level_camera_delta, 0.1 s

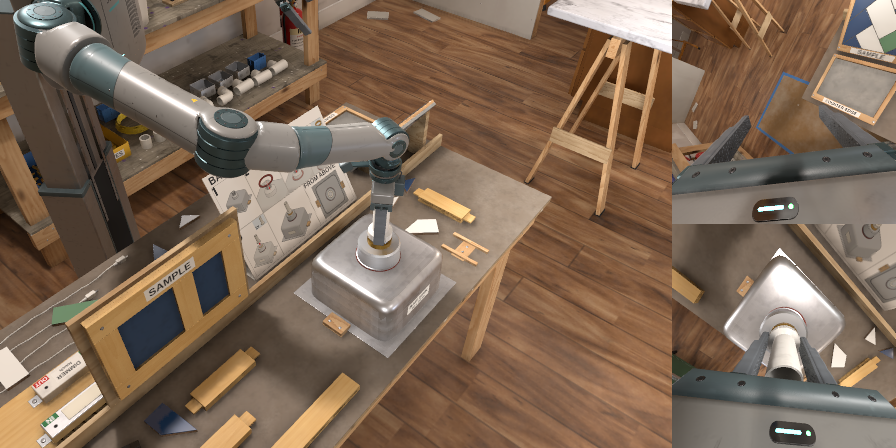R 106 968 974, 0 100 0, 12 0 99, 56. L -86 827 1800, 49 82 30, -3 36 -93, 128. Base. Camera 1979, 0 70 72, 100 0 0

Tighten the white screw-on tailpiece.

R500500501500566500490 L500500500 B500500500
